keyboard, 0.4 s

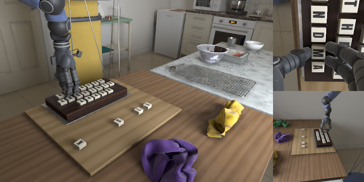R -278 405 772, 0 100 -1, 71 -1 -70, 24, tips 0 -24 177, 15 22 179, -15 23 178. Base. Camera 475, 2 46 89, 100 -4 0

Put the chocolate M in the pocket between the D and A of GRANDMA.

> z8 thumb 0 -5 0 index 0 5 0 middle 0 5 0
